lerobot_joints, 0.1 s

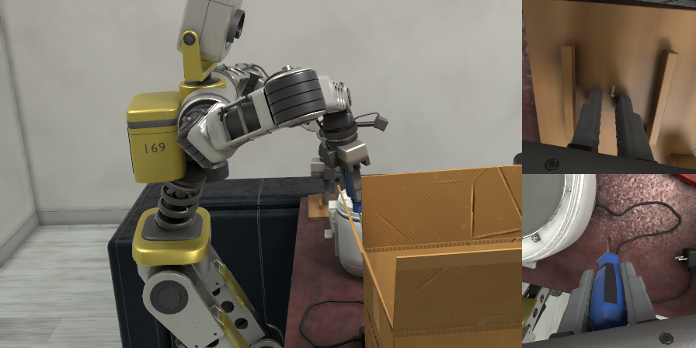R joints 130 51 -122 135 -83 68 -121, 342 -166 250, 19 7 -98, 33 -94 0, 24. L joints 59 75 -89 106 73 -65 110, 357 373 22, 0 0 -100, 97 -25 0, 15. Torso joints 395. Base. Camera 128 -1618 817, 1 94 -33, 100 -4 -7
{"right_j1.pos": 129.9, "right_j2.pos": 51.0, "right_j3.pos": -122.4, "right_j4.pos": 135.3, "right_j5.pos": -82.7, "right_j6.pos": 67.5, "right_j7.pos": -121.1, "right_grip.pos": 22, "left_j1.pos": 59.0, "left_j2.pos": 74.8, "left_j3.pos": -88.9, "left_j4.pos": 105.6, "left_j5.pos": 73.4, "left_j6.pos": -64.7, "left_j7.pos": 110.2, "left_grip.pos": 13, "t1.pos": 395.1, "forward.pos": 0.0, "left.pos": 0.0, "turn_left.pos": 0.0}

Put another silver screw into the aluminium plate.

{"right_j1.pos": 129.9, "right_j2.pos": 51.0, "right_j3.pos": -122.4, "right_j4.pos": 135.3, "right_j5.pos": -82.6, "right_j6.pos": 67.6, "right_j7.pos": -121.1, "right_grip.pos": 0, "left_j1.pos": 59.0, "left_j2.pos": 74.8, "left_j3.pos": -88.9, "left_j4.pos": 105.6, "left_j5.pos": 73.4, "left_j6.pos": -64.7, "left_j7.pos": 110.2, "left_grip.pos": 0, "t1.pos": 395.0, "forward.pos": 0.0, "left.pos": 0.0, "turn_left.pos": 0.0}
